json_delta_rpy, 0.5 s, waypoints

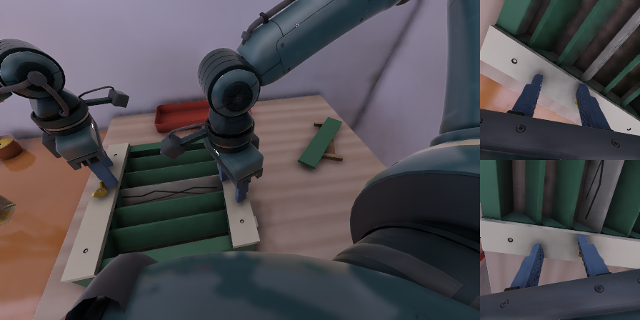R 306 -128 78, 1 0 -100, 100 9 1, 48. L 457 86 79, 0 0 -100, -100 -9 0, 48. Base. Head -28 48. Camera 100 -37 398, 60 -31 -74, -46 -89 0

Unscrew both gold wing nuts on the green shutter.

{"right": {"position": {"x": 0.3, "y": -30.5, "z": 0.5}, "rotation": {"roll": 0.3, "pitch": 0.2, "yaw": -20.0}}, "left": {"position": {"x": -0.5, "y": 31.0, "z": 0.7}, "rotation": {"roll": 0.0, "pitch": 0.1, "yaw": -20.3}}, "base": {"forward": -0.1, "left": 0.2, "turn_left": 0.0}, "head": {"pan": 0.1, "tilt": -0.2}}
